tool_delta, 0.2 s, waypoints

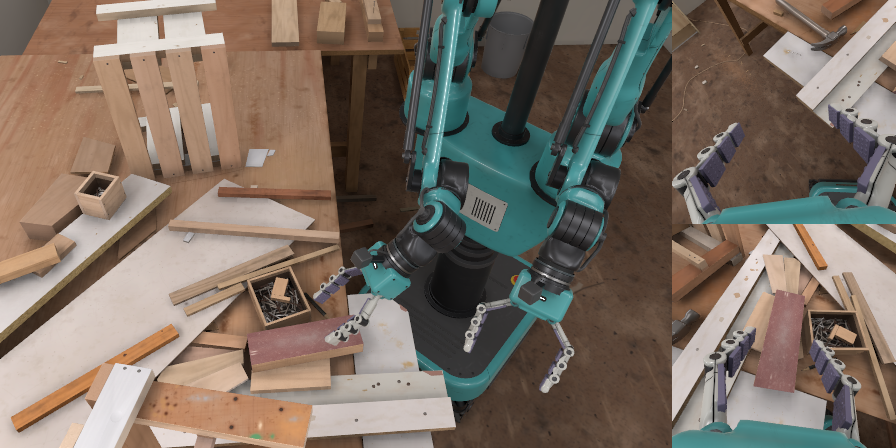R 8 843 532, -68 69 -23, -24 9 97, 82. L 293 821 421, -35 75 -56, -85 0 53, 116. Camera 943, 2 75 66, 100 -3 0

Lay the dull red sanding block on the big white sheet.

R496500507 L500500500
